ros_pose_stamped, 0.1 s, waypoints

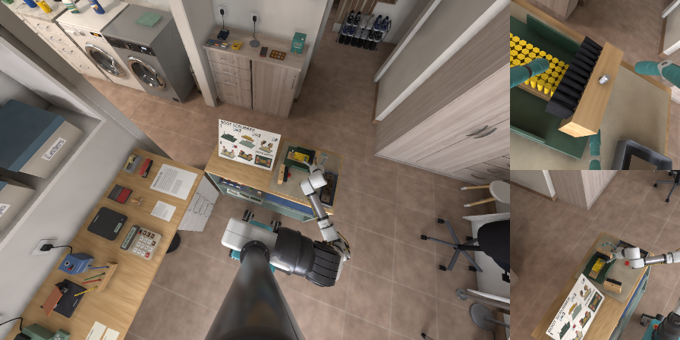R 635 -217 97, 75 0 -66, 0 -100 0, 114, tips 0 -69 199, 53 30 199, -52 30 199. Base. Camera 27 11 1185, 34 13 -93, 34 -94 0
pose: {position: {x: 0.6346, y: -0.2172, z: 0.0973}, orientation: {x: 0.911, y: 0.001, z: 0.412, w: 0.002}}
gripper: {position: 0.1140}
thumb: {thumb_x: 0.0000, thumb_y: -0.0688, thumb_z: 0.1993}
index: {index_x: 0.0529, index_y: 0.0304, index_z: 0.1993}
middle: {middle_x: -0.0522, middle_y: 0.0303, middle_z: 0.1993}
base: {forward: 0.0000, left: 0.0000, turn_left: 0.000}

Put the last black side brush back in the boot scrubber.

pose: {position: {x: 0.6180, y: -0.2169, z: 0.1213}, orientation: {x: 0.912, y: 0.001, z: 0.411, w: 0.002}}
gripper: {position: 0.1073}
thumb: {thumb_x: 0.0000, thumb_y: -0.0609, thumb_z: 0.1993}
index: {index_x: 0.0510, index_y: 0.0293, index_z: 0.1993}
middle: {middle_x: -0.0514, middle_y: 0.0299, middle_z: 0.1994}
base: {forward: 0.0000, left: 0.0003, turn_left: 0.000}
